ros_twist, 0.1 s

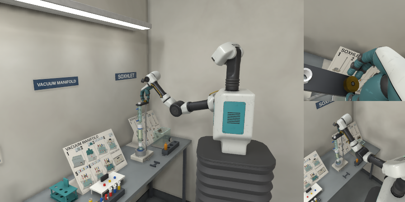R 597 -457 470, 0 0 -100, 83 -55 0, 29, tips 9 24 124, 25 68 125, 6 69 125, -10 43 56, -22 42 51. Base. Camera 90 1046 766, 28 -94 -19, -96 -29 -1

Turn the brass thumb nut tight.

twist: {linear: {x: 0.000, y: 0.000, z: 0.000}, angular: {x: 0.00, y: 0.00, z: 0.00}}
gripper: {position: 0.040}
thumb: {thumb_x: 0.011, thumb_y: 0.017, thumb_z: 0.000}
index: {index_x: 0.001, index_y: -0.013, index_z: 0.001}
middle: {middle_x: 0.001, middle_y: -0.010, middle_z: -0.001}
ring: {ring_x: 0.000, ring_y: -0.013, ring_z: 0.015}
little: {little_x: 0.009, little_y: -0.013, little_z: 0.002}
cmd_vel: {linear: {x: 0.000, y: 0.000}, angular: {z: 0.00}}
